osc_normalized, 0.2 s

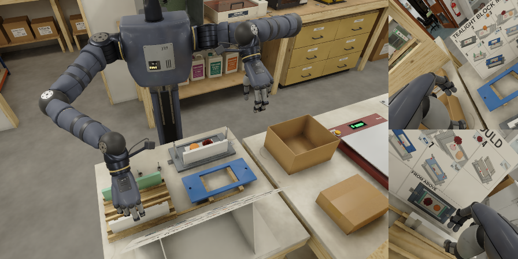R 686 -134 94, 0 0 -100, 98 19 0, 22, tips 15 28 124, 23 65 125, 7 65 125, -10 40 66, -21 39 60. L 477 286 285, 0 0 -100, -98 -20 0, 57, tips 15 -11 124, 23 -82 125, 7 -83 125, -10 -40 65, -22 -39 60. Base. Camera 1110 -3 774, -74 10 -67, 17 98 -4

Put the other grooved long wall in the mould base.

[-0.002, 0.000, -0.094, 0.000, 0.000, 0.000, 0.71, 0.001, 0.019, 0.000, 0.000, -0.027, 0.000, 0.000, -0.027, 0.000, 0.000, 0.000, 0.000, 0.000, 0.000, 0.000, 0.000, 0.000, 0.000, 0.000, 0.000, 0.000, -0.18, 0.000, 0.000, 0.000, 0.000, 0.000, 0.000, 0.000, 0.000, 0.000, 0.000, 0.000, 0.000, 0.000, 0.000, 0.000, 0.000, 0.000, 0.000]
